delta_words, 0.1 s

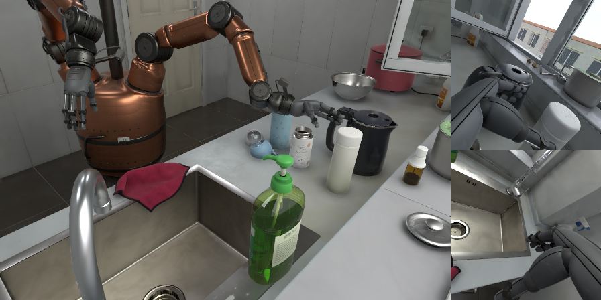R -322 331 713, 0 100 0, 2 0 -100, 81, tips 13 -10 103, 18 89 104, 3 90 105, -11 90 102. L 301 390 841, 52 25 -82, -85 0 -53, 81, tips 13 10 103, 18 -89 104, 3 -90 105, -11 -90 102. Camera 575, 1 50 86, 100 -2 0

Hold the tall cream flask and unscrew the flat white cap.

R right 0 L right 1 tipaway 0
